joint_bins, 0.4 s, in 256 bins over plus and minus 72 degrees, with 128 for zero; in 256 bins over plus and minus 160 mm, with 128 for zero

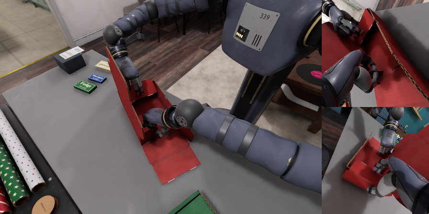R joints 63 52 -66 97 108 -65 -54, 519 -160 72, 0 11 -99, 4 99 11, 50, tips 16 15 124, 24 80 125, 6 81 125, -10 40 66, -22 39 59. L joints 71 39 -87 106 68 -42 -23, 537 37 26, 34 -1 -94, -8 100 -3, 0, tips 16 -34 107, 20 -48 106, 6 -49 65, -10 -43 56, -22 -41 51. Torso joints 592. Base. Camera 644 337 526, -28 -59 -75, -88 47 -5

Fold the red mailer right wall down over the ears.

127 129 128 129 128 129 129 122 127 126 129 128 128 128 128 128 128 128 128 128 128 128 128 128 128 128 128 129 128 128 0 128 128 128 128 128 128 128 128 128 128 128 128 128 128 128 128 128 128 128
